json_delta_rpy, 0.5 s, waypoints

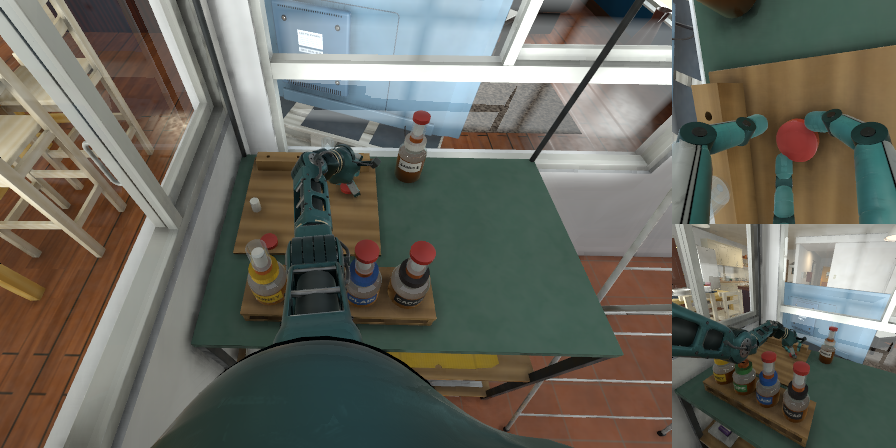R 723 -140 39, 31 -31 -90, -63 64 -44, 45, tips 0 -27 151, 28 16 152, -28 16 152. Base. Head -8 55. Camera 102 -10 729, 57 -8 -82, -14 -99 0

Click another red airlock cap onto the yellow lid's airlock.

{"arm": {"position": {"x": -33.5, "y": 25.3, "z": 102.9}, "rotation": {"roll": 0.1, "pitch": 0.0, "yaw": 2.1}, "grip": 0.20, "thumb": {"thumb_x": 0.0, "thumb_y": 0.3, "thumb_z": -0.1}, "index": {"index_x": -7.5, "index_y": -3.7, "index_z": -2.0}, "middle": {"middle_x": 7.4, "middle_y": -3.7, "middle_z": -2.0}}, "head": {"pan": 0.2, "tilt": 0.0}}
